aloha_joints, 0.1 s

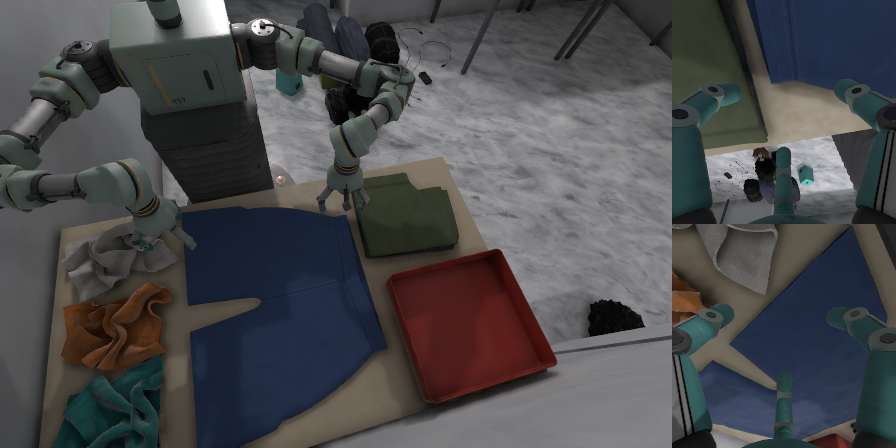R joints 95 30 -85 107 -124 118 112, 463 -112 127, 0 -1 -100, -27 96 -1, 95, tips 0 -60 147, 46 27 147, -46 27 147. L joints 83 59 -71 109 -136 129 -71, 453 330 112, 0 0 -100, 27 -96 0, 96, tips 0 60 147, 46 -27 147, -46 -27 147. Torso joints 257. Base. Camera 886 153 897, -41 16 -90, 27 96 5
[1.455, 1.037, -1.247, 1.910, -2.366, 2.257, -1.242, 0.67, 0.000, 0.060, 0.147, 0.046, -0.027, 0.147, -0.046, -0.027, 0.147, 1.663, 0.529, -1.489, 1.870, -2.156, 2.060, 1.952, 0.67, 0.000, -0.060, 0.147, 0.046, 0.027, 0.147, -0.046, 0.027, 0.147, 0.257, 0.000, 0.000, 0.000]

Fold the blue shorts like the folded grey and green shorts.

[1.421, 1.023, -1.221, 1.902, -2.392, 2.266, -1.082, 0.55, 0.000, 0.052, 0.147, 0.036, -0.021, 0.147, -0.036, -0.021, 0.147, 1.655, 0.536, -1.502, 1.931, -2.146, 2.026, 1.854, 0.54, 0.000, -0.052, 0.147, 0.036, 0.021, 0.147, -0.036, 0.021, 0.147, 0.257, 0.000, 0.000, 0.000]
